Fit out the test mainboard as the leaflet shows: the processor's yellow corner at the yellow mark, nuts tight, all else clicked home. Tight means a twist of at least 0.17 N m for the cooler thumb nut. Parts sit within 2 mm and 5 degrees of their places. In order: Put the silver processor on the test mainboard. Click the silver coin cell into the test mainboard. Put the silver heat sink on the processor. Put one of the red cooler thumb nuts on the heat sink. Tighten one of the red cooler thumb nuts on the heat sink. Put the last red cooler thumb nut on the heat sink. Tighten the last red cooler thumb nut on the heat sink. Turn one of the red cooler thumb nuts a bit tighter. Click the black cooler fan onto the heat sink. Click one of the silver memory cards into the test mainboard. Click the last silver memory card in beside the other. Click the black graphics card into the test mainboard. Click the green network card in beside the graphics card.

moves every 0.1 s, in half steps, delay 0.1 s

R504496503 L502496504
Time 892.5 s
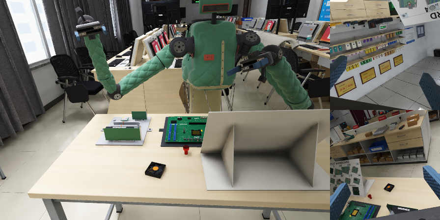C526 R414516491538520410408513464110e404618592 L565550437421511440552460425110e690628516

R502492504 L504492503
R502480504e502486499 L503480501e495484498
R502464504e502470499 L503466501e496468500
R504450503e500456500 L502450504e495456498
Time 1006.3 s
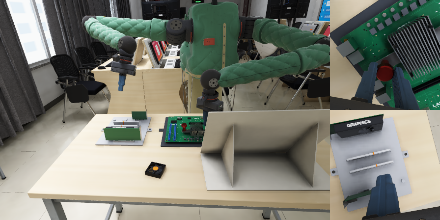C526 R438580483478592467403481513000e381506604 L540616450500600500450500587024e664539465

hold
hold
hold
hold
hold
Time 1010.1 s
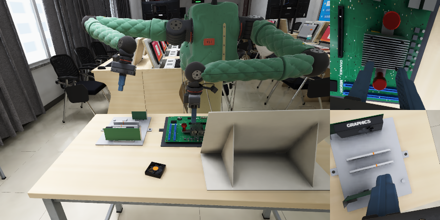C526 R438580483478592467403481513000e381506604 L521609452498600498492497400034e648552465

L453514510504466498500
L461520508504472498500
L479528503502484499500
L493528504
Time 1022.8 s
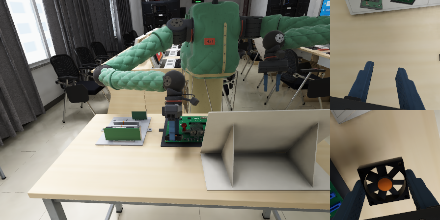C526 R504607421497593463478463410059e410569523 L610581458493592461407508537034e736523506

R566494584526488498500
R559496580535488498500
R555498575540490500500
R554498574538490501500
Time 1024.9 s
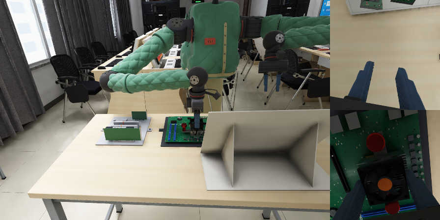C526 R527614452500600500491500400059e419576515 L610581458493592461407508537034e736523506

R501506502
R501506502
R501504502
R501502502
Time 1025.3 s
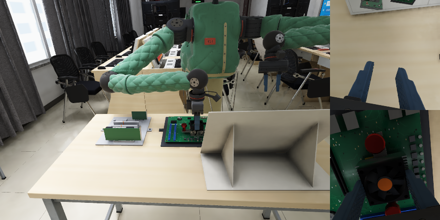C526 R527616452500600500491500400059e419577516 L610581458493592461407508537034e736523506

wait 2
R501504502
R501508502
R501514502
R501518502
R501520502
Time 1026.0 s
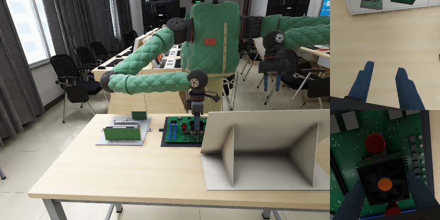C526 R527616452500600500491500400059e419577516 L610581459493592461407508537034e736523506

R501516502
R501510502
R501502502
R501496502
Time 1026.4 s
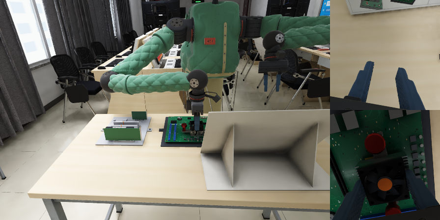C526 R527616452500600501491501400059e419577516 L610581458493592461407508537034e736523506

R501492502
hold
hold
R501492502498500501511
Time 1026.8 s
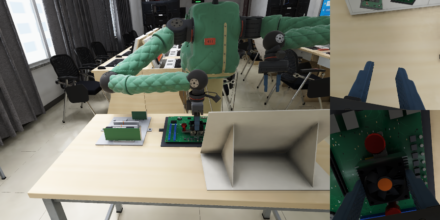C526 R527616452500600501491501400059e419577516 L610581458493592461407508537034e736523506

hold
hold
hold
R499484503
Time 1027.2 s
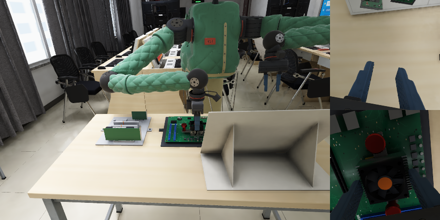C526 R527615452500600500491500400070e419577516 L610581459493592461407508537034e736523506

R496460502
R478442504493500499500
R448438512482500500500
R424448517473500500500
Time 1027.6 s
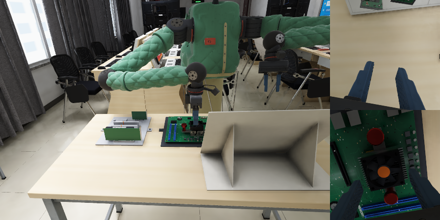C526 R522606452500600494491494401070e414571519 L610581458493592461407508537034e736523506

R416460519468500502500
R410472517464500504460
R409480518463500507460
R402484519469502509460
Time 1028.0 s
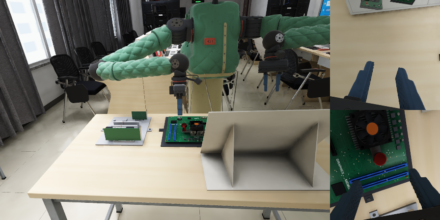C526 R504600456498595470492470405070e398561538 L610581459493592461407508537034e736523506

R398488524480502510500
R398492528492502511473
R395496532498502510500
R393500532504502509500
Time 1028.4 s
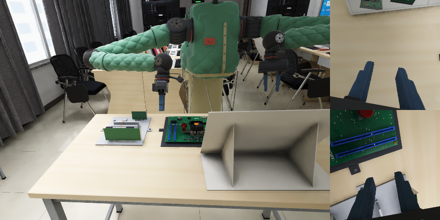C526 R482599461491592461493461408023e387548559 L609581458493592461407508537034e736523506

R396506533512502505500
R399510534521502501500
R406514535530502497500
R413518536536500491500
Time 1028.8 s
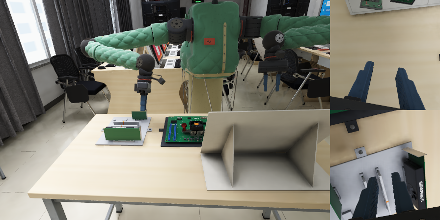C526 R461601468489596474492473404021e381536574 L610581459493592461407508537034e736523506

R417524536536500487500
R425530533531500487500
R437536526523500489500
R454538520516500492500
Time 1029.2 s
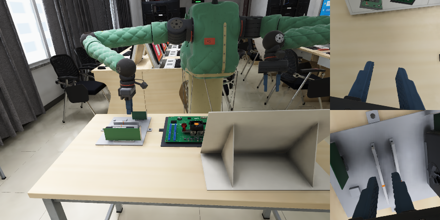C526 R445608474498600496491496400021e380529582 L609581458493592461407508537034e737523506

R475532512
R492522506504500498500
hold
hold
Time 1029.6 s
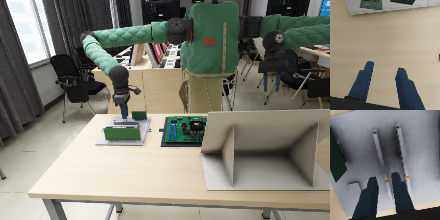C526 R441613475501600500491500400021e380529583 L610581458493592461407508537034e737523506

hold
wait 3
R504498503
hold
hold
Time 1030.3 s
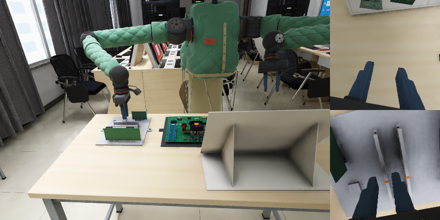C526 R442613475500600500491500400021e380529583 L609581458493592461407508537034e737523506

hold
R501518502
R499540503
R498544501501500502500
R498532501
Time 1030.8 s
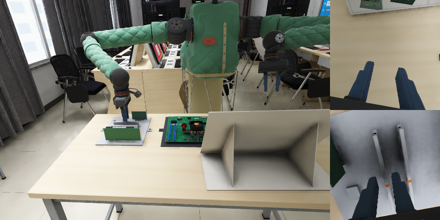C526 R441619475500600500491500400021e380532581 L610581458493592461407508537034e737523506

R501518502
R502504504498500501500
hold
R501496502500500500478
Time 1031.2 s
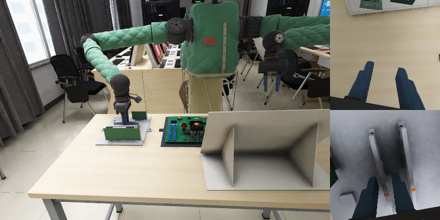C526 R441623475500600500491500400021e380532581 L609581458493592461407508537034e737523506

R501496502500500500500
hold
R502496499
hold
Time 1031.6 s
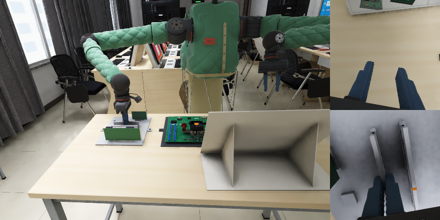C526 R441623476500600500491500400005e380532581 L609581459493592461407508537034e737523506

hold
R502480499
R504464498498498501500
R507450496495492503500
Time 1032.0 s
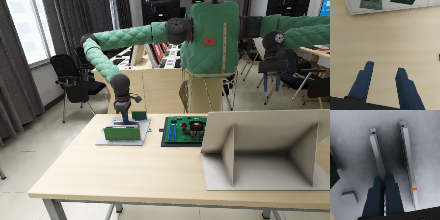C526 R441621476500600500491500400005e380532581 L609581458493592461407508537034e737523506

R515444495493484504500
R523444493490474507500
R530452489487468511500
R537460484486466512500
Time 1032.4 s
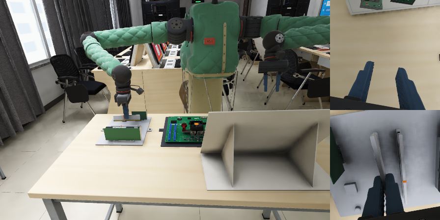C526 R444611474496600494505495400005e380530582 L610581459493592461407508537034e737523506

R542466481486466512500
R547470481484466512500
R549474482484466512500
R551476482488464512500
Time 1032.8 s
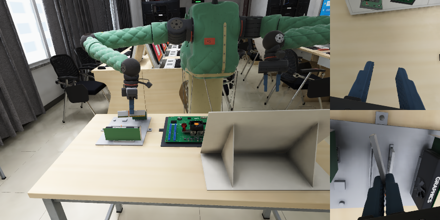C526 R453604470491598482530485406005e381533578 L609581458493592461407508537034e736523506

R553480481492464511500
R557484481495464509500
R559488480497462508500e515536444
R559490480499462507500e519538439
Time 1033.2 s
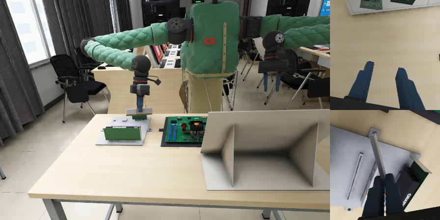C526 R464601466489596474555484418004e383540569 L610581458493592461407508537034e736523506

R560492482502462508500e519542439
R561496483504462507500
R561500483505462506500
R562502485509462505500
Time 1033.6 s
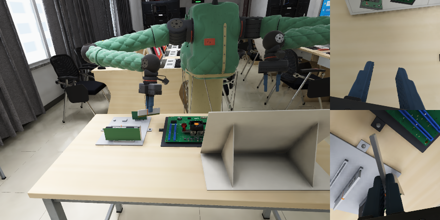C526 R476601461492596473576489436004e387547558 L610581458493592461407508537034e736523506

R558504487513464503500
R556508488516466501500
R555510489521466501500
R553512490521466501500
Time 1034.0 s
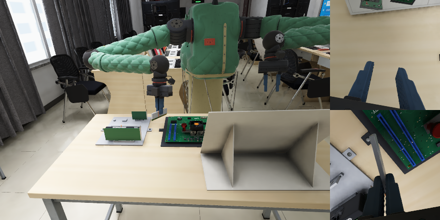C526 R488603458496598481590495457004e393554546 L610581458493592461407508537034e736523506

R551516490520466499500
R549524491518466500500
R545530491517466498500
R535542494513474500500
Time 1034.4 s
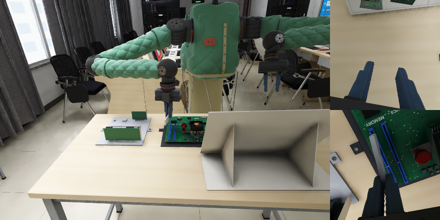C526 R498607456499600495598500480004e400561535 L610581458493592461407508537034e736523506

R525552497509484500500
R513546500
R503530501500498500500
hold
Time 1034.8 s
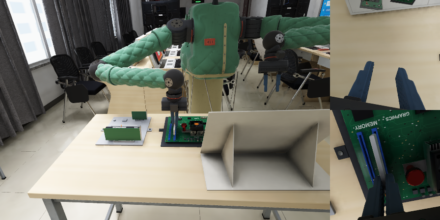C526 R502617454499600500599501490004e402565532 L610581458493592461407508537034e736523506

R502502504
hold
hold
hold
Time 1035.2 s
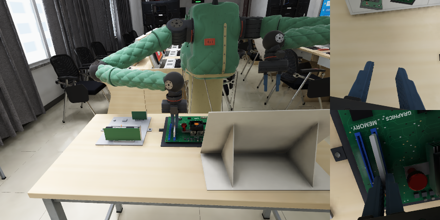C526 R502618455499600500600501490004e403565532 L610581458493592461407508537034e736523506

R502504504
R500510504499498498500
R502512504
R500512500
R500514500
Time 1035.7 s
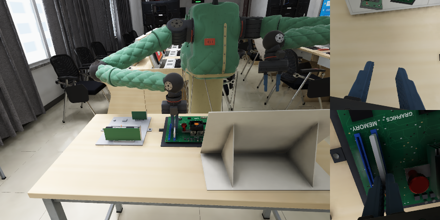C526 R502620455500600500600500491004e402566533 L610581459493592461407508537034e736523506

R500516500
hold
hold
R500510500
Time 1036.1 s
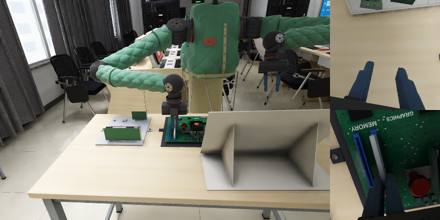C526 R502621455500600500600500491005e402566533 L610581459493592461407508537034e736523506

R500512500
R500508500
R500502500
R500498500
R500494500
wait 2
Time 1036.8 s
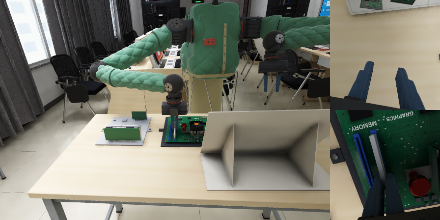C526 R502621455500600500600500491004e402566533 L610581458493592461407508537034e736523506

R500494500500500500510
hold
hold
hold
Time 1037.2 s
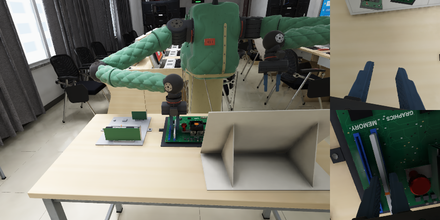C526 R502620455501600500600499491014e402566533 L610581458493592461407508537034e736523506

R501482502
R499456503498502501500
R488442504496510502500
R471446505491522500500
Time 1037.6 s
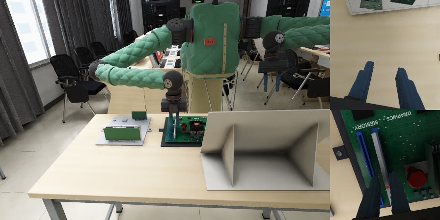C526 R501614455500600499599500488014e401563533 L610581458493592461407508537034e736523506

R459460507487530500500
R454472507483534502500
R455480504480534501500
R456486506480534501500
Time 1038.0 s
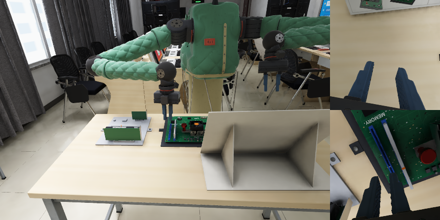C526 R492608456498599487594497466014e395558542 L609581459493592461407508537034e736523506

R455488504482534500507
R453486505481536498500
R454488507483536497500
R451490509487536497500
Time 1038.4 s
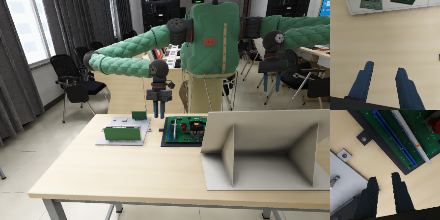C526 R482606456495597476582491444021e390553553 L609581458493592461407508537034e736523506

R447492510493536495500
R447494510495538494500
R447494510496538493500
R448496512496538493500
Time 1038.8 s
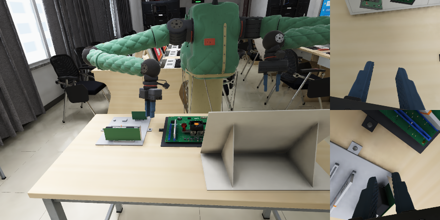C526 R471605458492596474564485424021e386547562 L609581458493592461407508537034e736523506

R450498511499538494500
R451498513501538493500
R451500513506536490500
R452502515510536488500
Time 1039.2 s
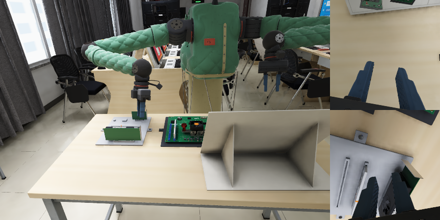C526 R460605461491597477540483410021e383542569 L609581458493592461407508537034e736523506

R453504514513534489500
R458504514513534489500
R458506514514534488500
R459508516517534489500
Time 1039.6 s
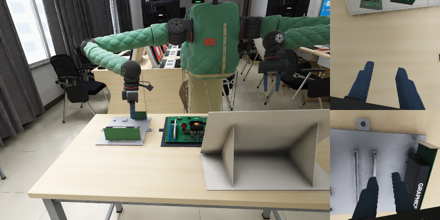C526 R451607463495599488515489402021e382538573 L609581458493592461407508537034e737523506

R460510513515532490500
R461514512512530492500
R468518511509524496500
R478522509505514497500
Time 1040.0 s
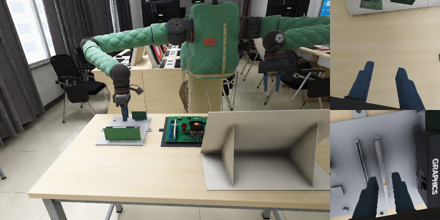C526 R442611465499600498494498400021e381537576 L609581458493592461407508537034e737523506

R487518506504506498500
R495508503
hold
hold
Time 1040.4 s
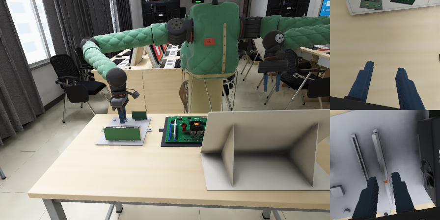C526 R440613466500600500491500400021e381537576 L609581458493592461407508537034e737523506

hold
R500518504
R500540504
R501546506
R500534504
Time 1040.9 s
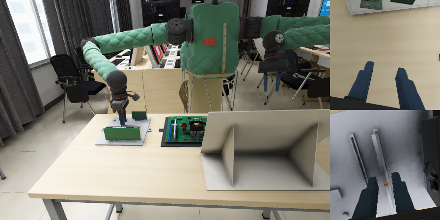C526 R440619466500600500491500400021e381538575 L610581459493592461407508537034e737523506

R500518504
hold
hold
R503496501500500500478
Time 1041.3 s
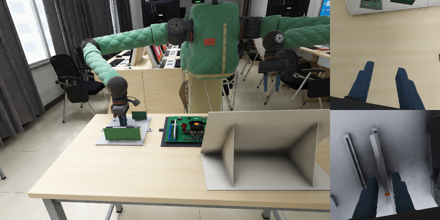C526 R440623467500600500491500400021e382539575 L609581458493592461407508537034e737523506

hold
hold
hold
hold
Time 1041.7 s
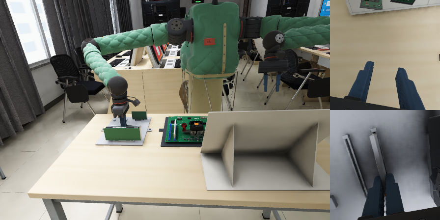C526 R440623466500600500491500400005e382539575 L609581458493592461407508537034e737523506

hold
R502482504500500500500
R504466507500498500500
R512458514498492501500
R521460521496484504500
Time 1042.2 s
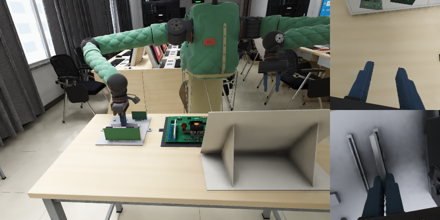C526 R441618467500600499493499400005e381537577 L609581458493592461407508537034e737523506

R529466523492474506500
R533474522488468508500
R538478519489466510500
R541480515489466510500
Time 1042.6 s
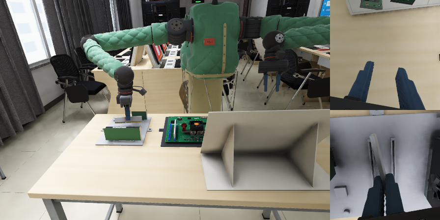C526 R447613471495600492515492401005e381534579 L610581459493592461407508537034e737523506

R544482512487466511500
R544484507487466511500
R548486503489464510500
R551488499493464508500e508522467
